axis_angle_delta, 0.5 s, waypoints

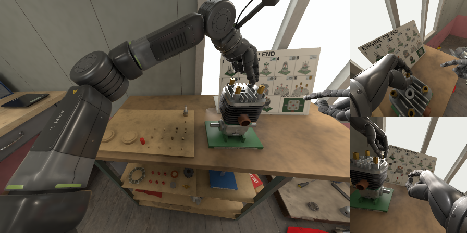R 528 -194 179, 29 49 -82, 92 9 38, 0, tips 33 78 94, 29 110 121, 5 40 64, -10 38 59, -22 37 55. L 604 -34 242, -11 -49 -87, -97 23 0, 0, tips 13 -37 123, 19 -55 125, 7 -45 63, -10 -43 56, -22 -42 51. Base. Head 25 30. Camera 168 33 409, 68 37 -64, 41 -91 -8

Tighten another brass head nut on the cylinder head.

right position: 0.0 0.1 0.0; thumb: 0.0 0.1 0.0; index: 0.0 0.0 0.0; middle: 0.0 0.0 0.0; ring: 0.0 -0.1 0.0; little: 0.0 0.0 0.0
left position: 0.4 0.8 -0.1; rotation: 0.36 -0.01 0.93 0.7; gripper: 1.4; thumb: 0.1 1.2 0.0; index: -0.3 -1.2 -0.1; middle: -0.1 0.1 0.6; ring: 0.0 0.2 0.4; little: 0.0 0.2 0.3
base: 0.0 0.0 0.1
